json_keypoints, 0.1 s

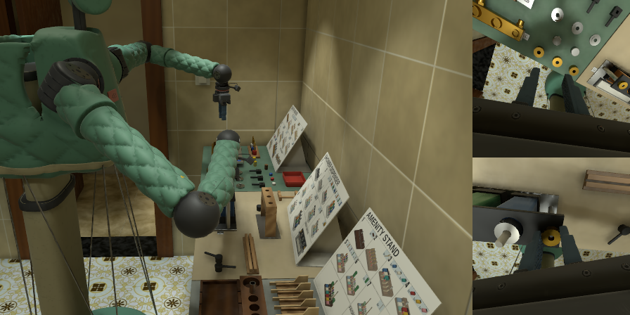R 552 -32 154, 0 0 -100, 33 -94 0, 26. L 537 508 311, 0 0 -100, 28 -96 0, 35. Base. Camera 516 -1446 835, 4 93 -35, 100 -4 1
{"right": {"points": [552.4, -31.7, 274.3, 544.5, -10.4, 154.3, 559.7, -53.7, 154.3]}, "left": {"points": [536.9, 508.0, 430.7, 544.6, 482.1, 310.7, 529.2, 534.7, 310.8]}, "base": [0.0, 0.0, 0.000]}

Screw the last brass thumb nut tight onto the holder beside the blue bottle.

{"right": {"points": [551.5, -31.4, 274.1, 553.7, -22.1, 154.0, 550.3, -41.8, 154.1]}, "left": {"points": [536.9, 508.0, 430.9, 544.6, 482.0, 310.8, 529.2, 534.7, 310.9]}}
